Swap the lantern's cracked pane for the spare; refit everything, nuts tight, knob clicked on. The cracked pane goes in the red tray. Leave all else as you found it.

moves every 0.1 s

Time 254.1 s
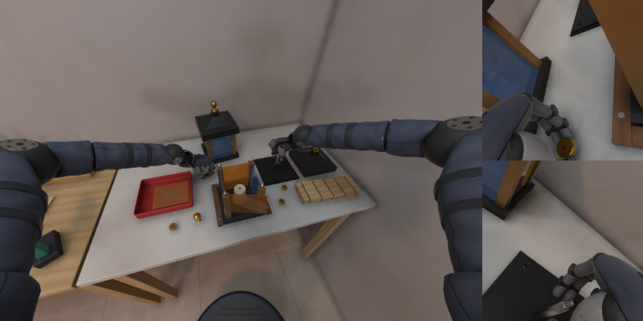C545 R538630384500600500473500596026t515526624i524567625m506568625r490540566l479539559e593546306 L458645371499600500437499423017t515470624i523438625m506437624r490457555l478458551e394556303 E500545

Rt500502500i500499500m500498500
Rt500505500i500496500m500495500 Lt502480493i498511496
Rt500505500 Lt501479493i498512496m500509497
Rt500505500i500496500m500495500
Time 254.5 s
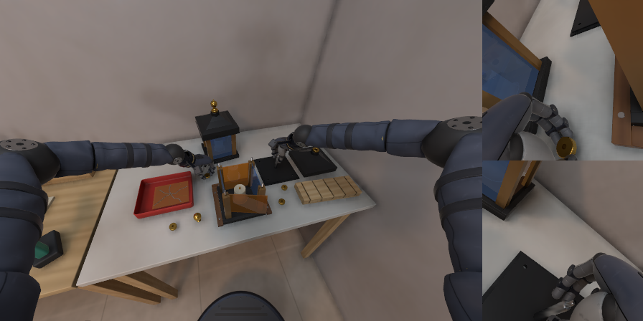C545 R538630384500600500473500596018t515531625i524564625m506563625r490540566l479539559e594546306 L458645371499600500437499423017t515469624i523437625m506437624r490457555l478458551e394556303 E500545

Rt500505500i500496500m500495500
Rt499504500i500496500m500495500
Rt499505500i500495500m500495500 Lt502481494i498511496
Rt499500500i500495500m500495500
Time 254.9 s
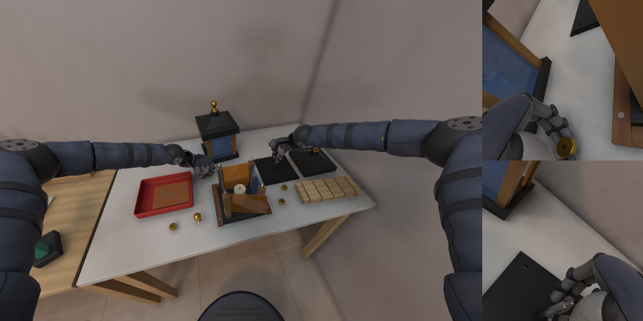C545 R538630384500600500473500596009t515534625i524559625m506558625r490540566l479539559e594546306 L458645371499600500437500423017t515469624i523437625m506437625r490457555l478458551e394556303 E500545

Ri500495500m500495500
Ri500495500m500497500
Rt500502499i500498500m500499499
Rt501507498i499499499m500498498r500500499 Lt501481494i499510497m501507497
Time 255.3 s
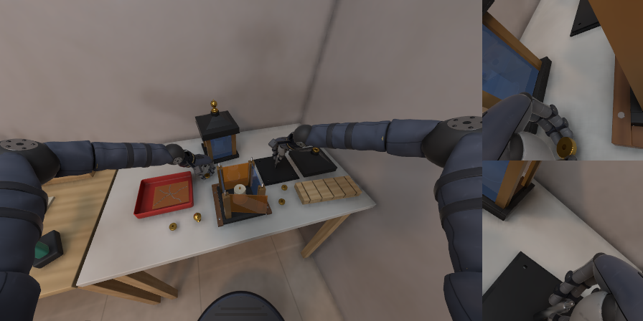C545 R538630384500600500473500596006t514534625i524555626m506554626r490540566l479539559e594546306 L458645371499600500437499423017t515470624i523437624m506437625r490457555l478458551e394556303 E500545

Rt501510497i499498498m500496497r500500497l500500498
Rm500496498l501500497
Rt501508498i499496499r500500497 Lt501483495
Rt501507498m500497499r500500497l501501497 Li498509497
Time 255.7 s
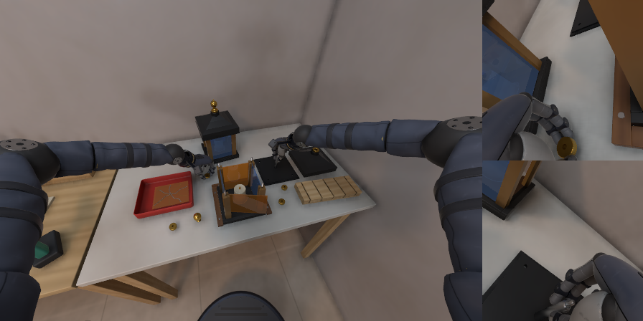C545 R538630384500600500473500596004t515536624i524555625m506554625r490540562l479539556e593546306 L458645371499600500437500423018t515470624i524438625m507437625r490457555l478458551e394556303 E500545

Rr500500497 Lt502484495m499507497
Rr500500497l500500498 Lt502485495
Rr500500497l500500498 Li498508497m500506497
Lt501484495i498509497m500507497
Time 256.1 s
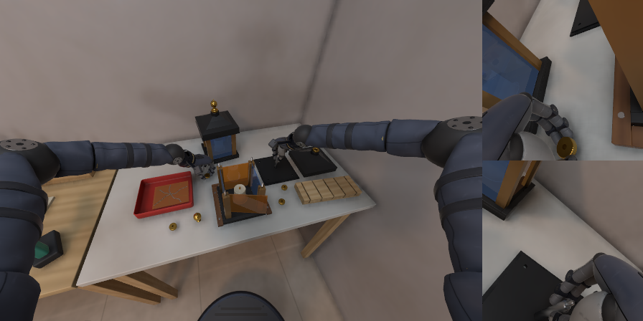C545 R538630384500600500473500596004t515536624i523555625m506554625r490540559l479540553e594546306 L458645371499600500437499423018t515470624i523437625m506437624r490457555l478458551e394556303 E500545

Lt501482494i498510496
Rr499501499l500501499 Lt502479493i498512496m500509497
Lt502478492m500509496
Lt502477492m500510496
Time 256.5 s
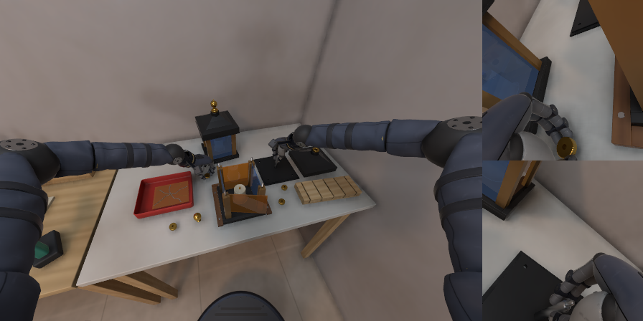C545 R538630384500600500473500596004t515536624i523555625m506554625r490541558l478541552e594546306 L458645371499600500437499423017t515469624i523437625m506437624r490457555l478458551e394556303 E500545

Rr500502499l500501499 Lt502478492
R500497500 Lt502479493m500509497
R500490500
R500484500
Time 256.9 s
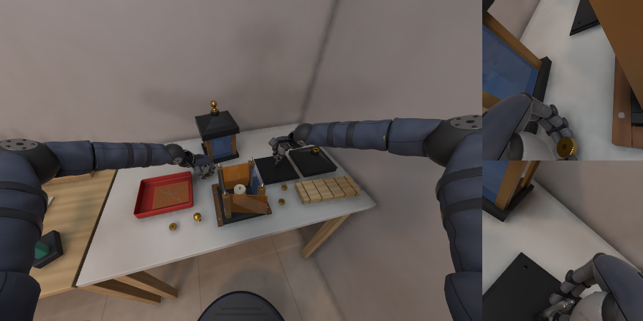C545 R538627384500600500474500596004t515536624i523556626m506554625r490543557l478542551e594546306 L458645371499600500437499423017t515470624i523437625m506437625r490457555l478458551e394556303 E500545

R500481500t501509498m500496498 Lt501481494i498511497m500508497
R499479500t500510497i499495498r500501499 Lt501482495i499510497
R499475499m500495498 Lt501483495m500507497
R499470498 Lt501485495i499509497
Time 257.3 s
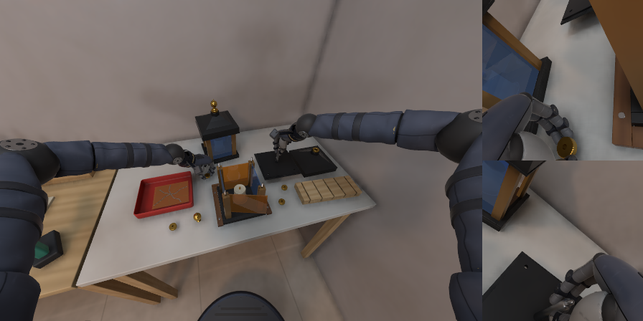C545 R538620384500600500473500596004t515536624i524556625m507554625r490543556l478542551e595542304 L458645371499600500437500423018t515470624i524437625m506437625r490457555l478458551e394556303 E500545

R499463498e503480494 Lt500487496i498507497m500505498
R498458497e503478493 Lt500489497i498506498
R497455497e502479493
R497455497e502482493 Lt501484495i499509497m500507497
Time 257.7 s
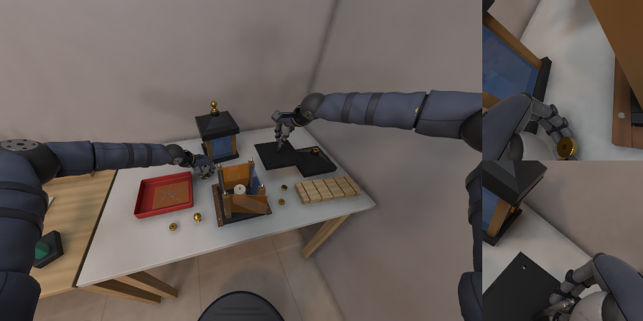C545 R537601383500600501474500596004t515536624i524556625m507554625r490543556l478542551e597534302 L458645371499600500437499423018t515470624i523437625m506437625r490457555l478458551e394556303 E500545

R497456496e501481493 Lt501482495i499510497m500508497
R495459494e500482493
R492464491e499483494
R488469488e498484494 Lt501484495i498508497m499507497
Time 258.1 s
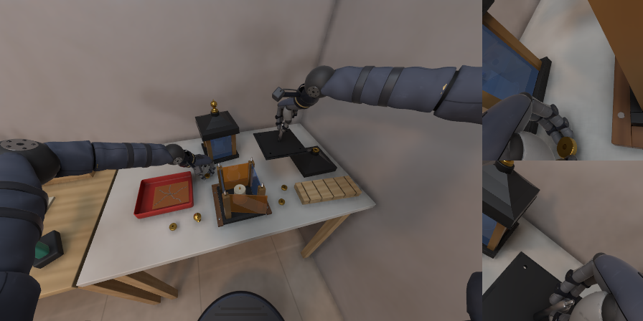C545 R535585380500600501473499596004t515536624i524556625m507554625r490543556l478542551e597527299 L458645371499600500437499423018t515470624i524437625m507437625r490457555l478458551e394556303 E500545

R484475484 Lt501486496m500506498
R481481480 Lt501489497i498506498m500505498
R477487476
R474492473
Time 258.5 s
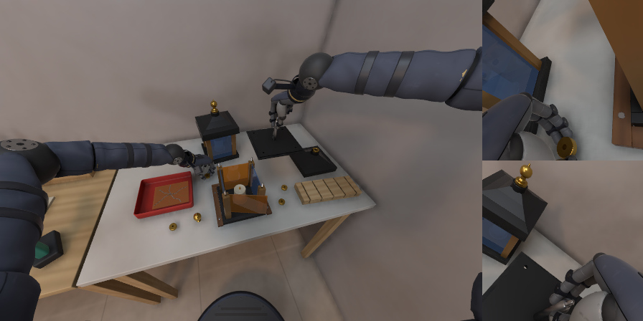C545 R526578371500600501474499596004t515536624i524556625m507554625r490543556l478542551e596521297 L458645371499600500437499423018t515470624i523437625m506437625r490457555l478458551e394556303 E500545

R471496470 Lt501488496i499507498
R470499469e489486499
R470499468 Lt501487496m500506498
R470500468 Lt502483495i499509497m500508497
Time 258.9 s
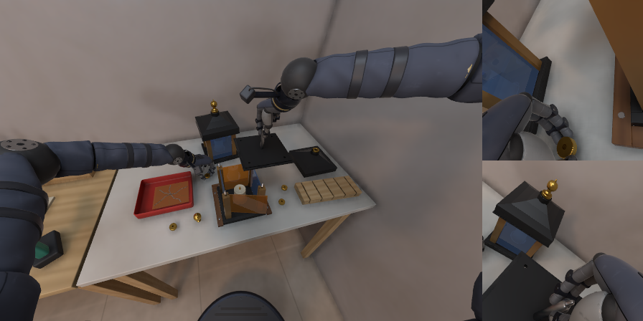C545 R513578358500600501474499596004t515536624i524556625m507554625r490543556l478542551e591515296 L458645371499600500437499423018t515470624i523437625m506437625r490457555l478458551e394556303 E500545

R470500468 Lt502480493i498511496m500509496
R470500468
R470501469e479487502
R473504472 Lt502479493m499509496
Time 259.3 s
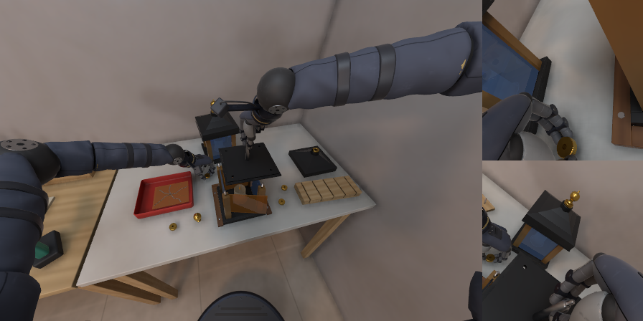C545 R501579345500600501474499596004t515536624i524556625m507554625r490543556l478542551e584511297 L458645371499600500437499423017t515470624i523437624m507437624r490457555l478458551e394556303 E500545

R478508477
R485509484 Lt502478492i498511496m499510496
R493505492
hold
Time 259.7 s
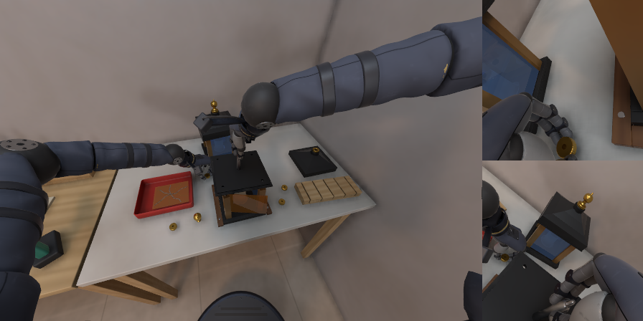C545 R495582339500600501474499596004t515536624i524556625m507554625r490543556l478542551e578509299 L458645371499600500437499423017t515469624i523437624m505437624r490457555l478458551e394556303 E500545

R501499500
hold
hold
R500504500502500500500
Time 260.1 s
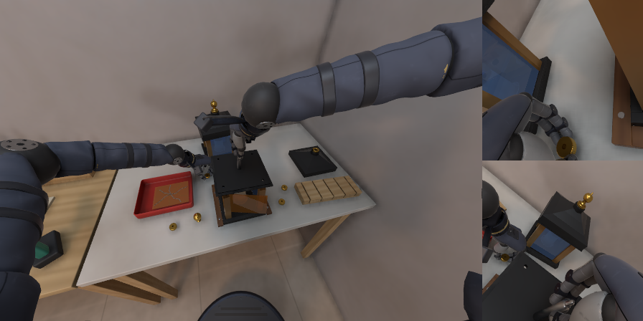C545 R495582339500600501474499596003t515536624i524556625m507554625r490543556l478542551e578509299 L458645371499600500437499423017t516469624i523437624m505437624r490457555l478458551e394556303 E500545

R500509500503499500500
R500507499503499500500
R500502499 Lt501479493
hold
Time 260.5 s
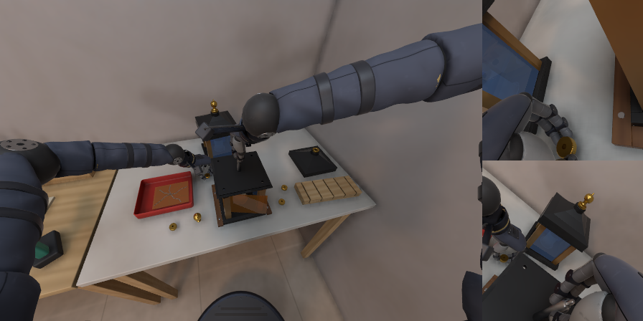C545 R495584339500600504473496596003t515536624i524556625m507554625r490543556l478542551e578510300 L458645371499600500437499423017t515469624i523437624m505437624r490457555l478458551e394556303 E500545

hold
R500501500500499499500 Lt501480493
R500502501
R500503500 Lt500481494i499510497m501509497
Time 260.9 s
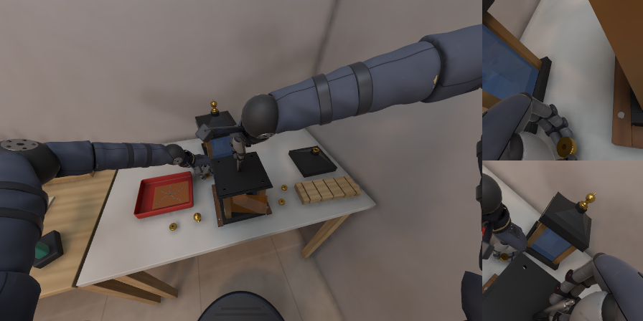C545 R495585339501600504472496596003t515536624i524556625m507554625r490543556l478542551e578511300 L458645371499600500437499423017t515469624i523437624m505437624r490457555l478458551e394556303 E500545

R500503500
R500502499
Lt501482494m500509496
Lt501484495i499509498m499508497
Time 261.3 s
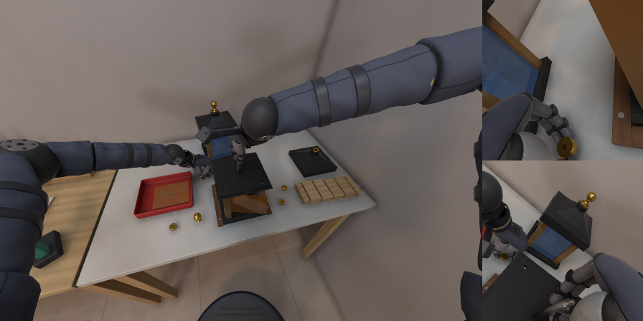C545 R495586339501600504472496596003t515536624i524556625m507554625r490543556l478542551e577511301 L458645371499600500437499423018t515470624i524437624m507437625r490457555l478458551e394556303 E500545

Lt501485496i499508498m499507497
R500500500 Lt501486496
R500504500 Lt501487496i498507498m500506497
R500508500e498502502 Lt501489497i498506498m500505498
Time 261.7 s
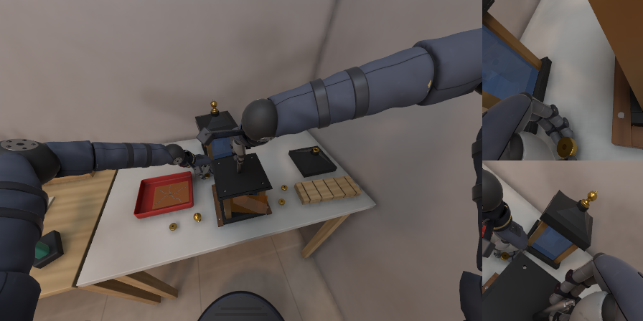C545 R495588339501600504472496596003t515536624i524556625m507554625r490543556l478542551e577512301 L458645371499600500437500423018t515470624i524437625m506437624r490457555l478458551e394556303 E500545

R500510499e497503503 Lt501490497i499505498
R500511499499500500500t501507498i499496498m499496498e498503503 Lt501489497i499506498
Rt500502499i500499499m500499499 Lt501487496i499507498m500506498
R500502500t500499500i500501500m500501500 Lt501483495i498509498m500508497
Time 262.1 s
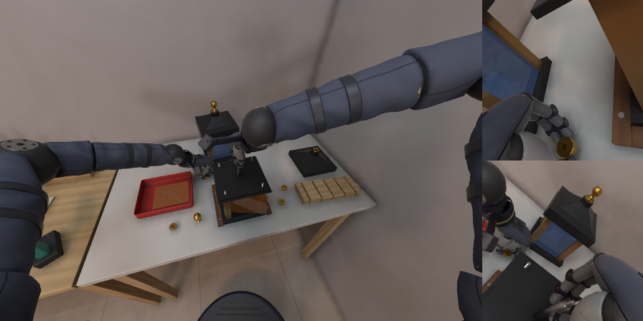C545 R495591339501600503472497596005t515536624i524556625m506555625r490543556l478542551e576513302 L458645371499600500437499423018t515470624i524437625m506437625r490457555l478458551e394556303 E500545

Rt500498500i500502500m501503500 Lt501482494i498509497
Rt500497500i500503500m500504500
Rt500496500i500505500m500505500 Lt501484495
Rt500491500i500510500m500512500r500498503l500499501
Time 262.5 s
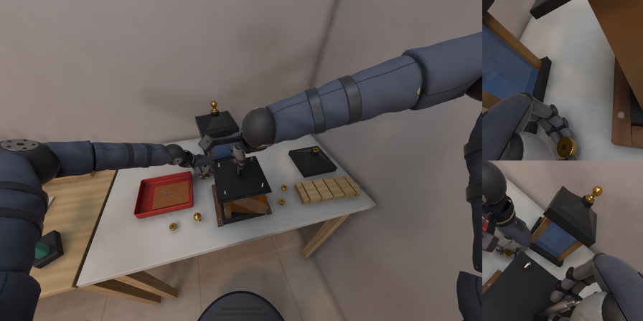C545 R495591339501600503472497596013t514532624i524560625m507559625r490543556l478542551e576513302 L458645371499600500437500423018t515470624i523437625m506437625r490457555l478458551e394556303 E500545

Rt500494500m500510500r500499503l501498506
Rm500506500r500498506l500499504 Lt501483494
Rr500499504l500499503
Rl500500502
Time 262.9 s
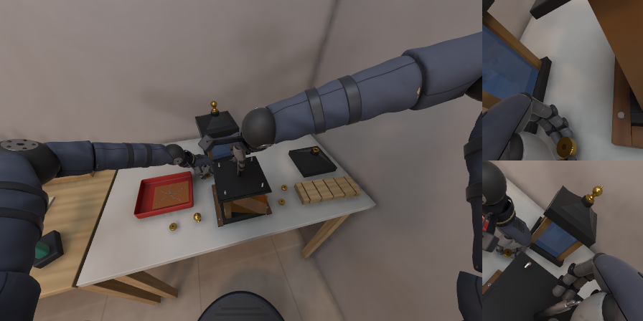C545 R495591339501600503472497596026t514527624i524568625m507568625r490541562l478540556e576513302 L458645371499600500437499423018t515470624i523437625m506437625r490457555l478458551e394556303 E500545

Rr500500502
Rr500500502
Rr500500502l500500502 Lt502482494m500509496
Rr500500502 Li499510497
R501498500
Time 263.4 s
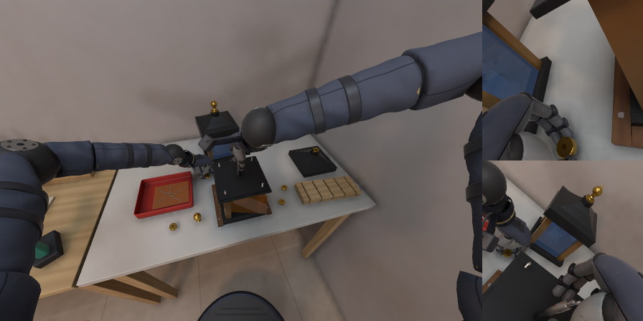C545 R495591339501600503472497596026t515527624i524568625m507567625r490541565l478540559e576513302 L458645371499600500437500423017t515470624i524437625m506437624r490457555l478458551e394556303 E500545

R500490500r500499501l501500501
R500481500r500499501
R500476500
R500478499
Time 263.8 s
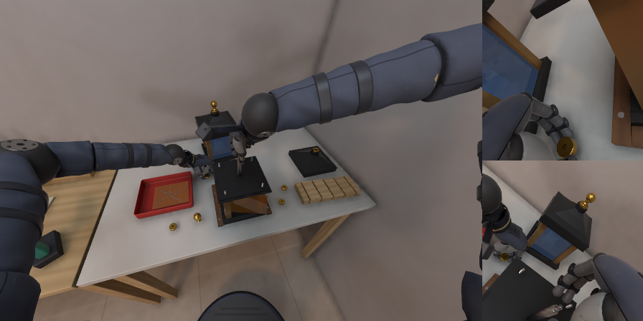C545 R495584339501600503472497596026t515527624i524568625m507567625r490540566l479540560e578510300 L458645371499600500437499423017t515470624i524437625m506437624r490457555l478458551e394556303 E500545

R500486499
hold
Lt501483495i498509497m500508497
hold
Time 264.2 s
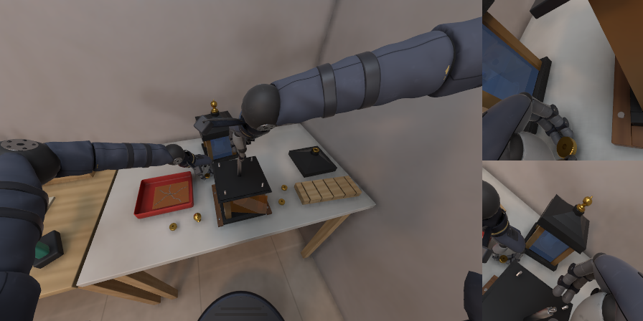C545 R495581339501600503472497596026t515527624i524568625m507567625r490540566l479540560e578509299 L458645371499600500437499423017t515470624i524437625m506437624r490457555l478458551e394556303 E500545

R500497500 L500498500
R500485500e501492494 L500490500
R501475500t500495500i500504500m500505500e503488490 L500480500
R508482499500499500500t500494500i500505500 L500470499
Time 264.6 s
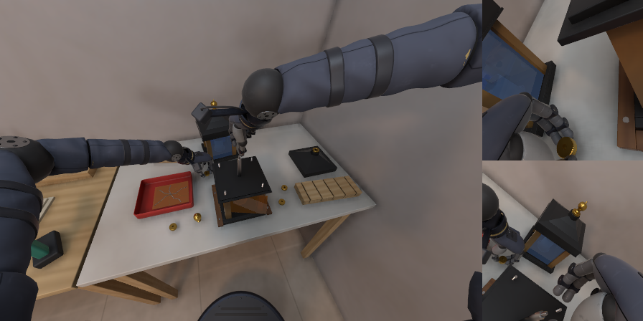C545 R496575339501600503472497596031t514524624i524570625m507570625r490540566l479540560e579506297 L458640371499600500437500423018t515470624i524437625m506437624r490457555l478458551e393554303 E500545

R517499498500498500500 L501464499
R528519499500496500500 L501455500
R537532500499495500500 L501450500500499500500e493475492
R542538499499495500500 L502450499500497500500e495472492
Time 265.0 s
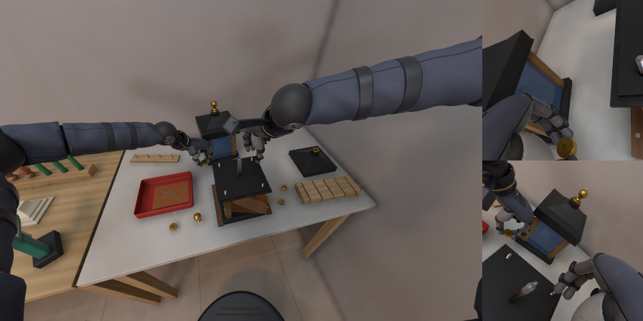C545 R508583339501600502466498594037t514521624i524573625m507572625r490540566l479540560e590511295 L458620371500600501438500422018t515470624i524437625m506437624r490457555l478458551e390545299 E500545

R542538497499495500500 L502454498500494500500e497475493
R541538497499495500500 L503463496500488500500e500478495
R540538497499495500500 L505473495499482500500e504478497
R536540498499495500500 L507480494499477500500e508479500
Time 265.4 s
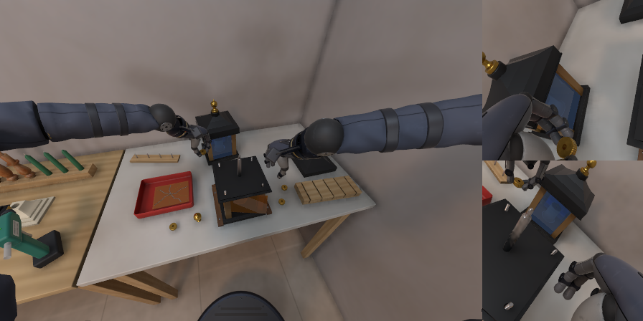C545 R526600338501600501459499591037t514521624i524573625m507572625r490540566l479540560e606523290 L459606369500600500455500411018t515470624i524437625m506437624r490457555l478458551e390535297 E500545

R532542499499496501500e528537489 L508483493500473500500e511481502
R526546499499497500500e522539493 L508486492500471500500e513483504
R520549499499498500500e516540496 L508489492500470500500e518485507
R513551499500498500500e509540500 L507491492500468500500e522486510
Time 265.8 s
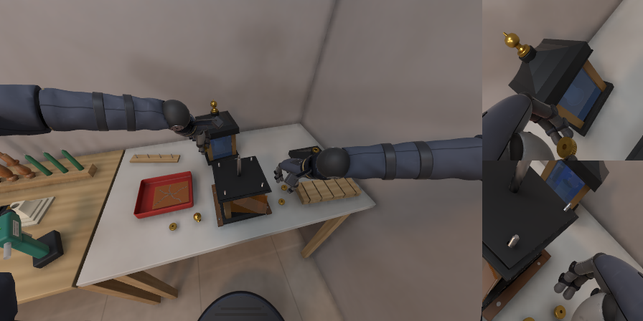C545 R536620337500600500455500589037t514521624i524573625m507572625r490540566l479540560e615539287 L462600366500600500496500400018t515470624i524437625m506437624r490457555l478458551e395528299 E500545

R508552500 L508493491500467500500e526488512
R505546500 L509493491500466500500e530489513
R503536500 L509494491500466500500e534490513
R501519500 L509495491500465500500
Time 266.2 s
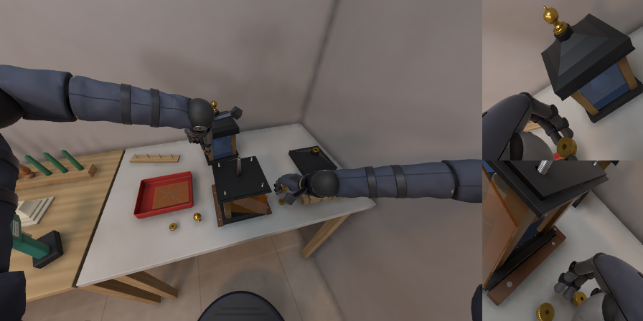C545 R538638337500600500455500589037t514521624i524573625m507572625r490540566l479540560e616552288 L466597362500600501544501410018t515470624i523437625m506437624r490457555l478458551e407523303 E500545

R500506499500500500500 L510496490499464500500
L510497489499464500500
L510498490499463500500e536500511
L510499490499463500500e535502510
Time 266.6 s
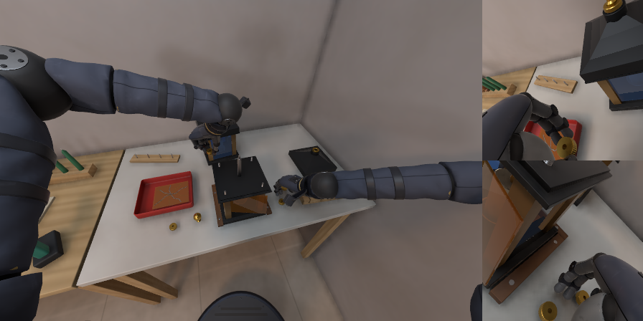C545 R538638337500600500454500589037t514521624i524573625m507572625r490540566l479540560e616553289 L469596358500600501580500440018t515470624i523437625m506437624r490457555l478458551e421523309 E500545

L510498490500463500500e532506509
L509498490500463500500e530508508
L509499490499463500500e526509506
L509498490499463500500e524508505
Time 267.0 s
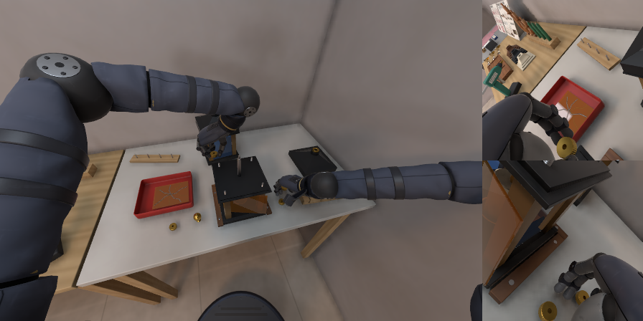C545 R538638337500600500454500589037t514521624i524573625m507572625r490540566l479540560e615553289 L474595354500600500600500498018t515470624i523437625m506437624r490457555l478458551e434525312 E500545

L509498490500465500500e524502502
R500500500 L508498492500470500500e519500500
L506498494500476500500e514499499
L503499496500486500500e507500500
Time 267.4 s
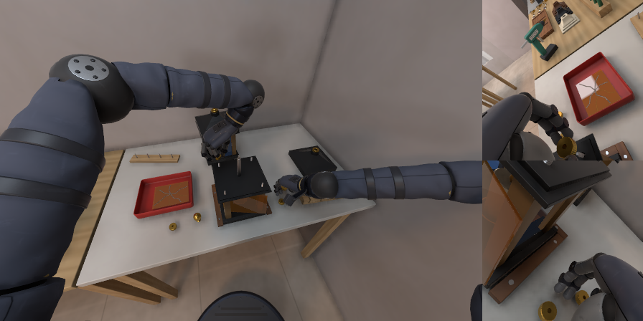C545 R538638337500600500454500589037t514521624i524573625m507572625r490540566l479540560e615552289 L477595351499600500593501538018t515470624i523437625m506437624r490457555l478458551e442526312 E500545

Le502498499
hold
hold
L500507500
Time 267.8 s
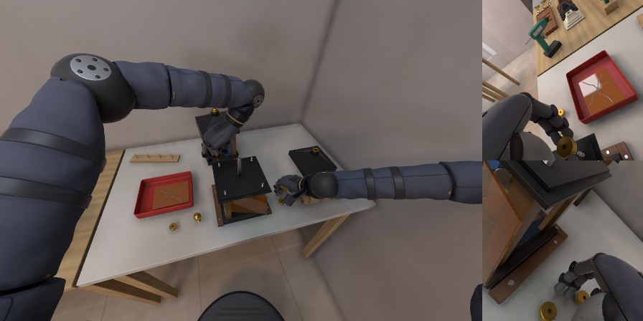C545 R538638337500600500454500589037t514521624i524573625m507572625r490540566l479540560e616553289 L477595350499600500592500539018t515470624i523437625m506437624r490457555l478458551e443526312 E500545

L500513500500500499500
L500514499
L500510500
L500508500
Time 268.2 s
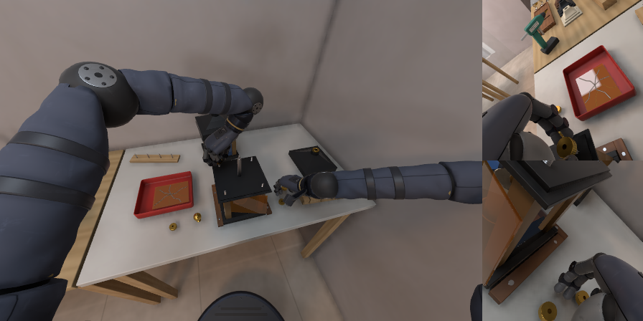C545 R538638337500600500454500589037t514521624i524573625m507572625r490540566l479540560e616553289 L477600350500600500592500539018t515470624i523437625m506437624r490457555l478458551e443528313 E500545

L500506500
hold
hold
hold
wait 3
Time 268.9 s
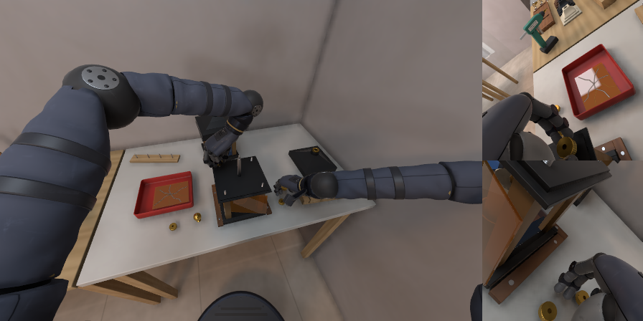C545 R538638337500600500454500589037t514521624i524573625m507572625r490540566l479540560e615553289 L477601350500600500592500539018t515470624i523437625m506437624r490457555l478458551e443529314 E500545

hold
L499503499
L499506498
hold
L500502499
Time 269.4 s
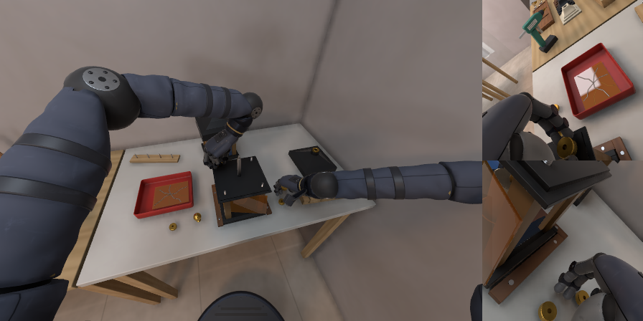C545 R538638337500600500454500589037t514521624i524573625m507572625r490540566l479540560e615553289 L477603350500600500592500539018t515470624i523438625m506438624r490457555l478458551e442530314 E500545

hold
Lm500506497
L499500499499504500500t501483495m500506498
L499500499500522500500
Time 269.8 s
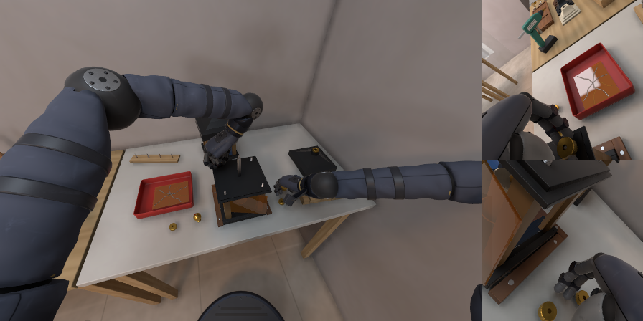C545 R538638337500600500454500589037t514521624i524573625m507572625r490540566l479540560e615553288 L477603350500600500593500537018t515470624i523438625m506438624r490457555l478458551e442530314 E500545

L499500499500541500500e489482494
L499499499500551500500i499508497
L499500499500553500500
L499500499500553500500e465493494
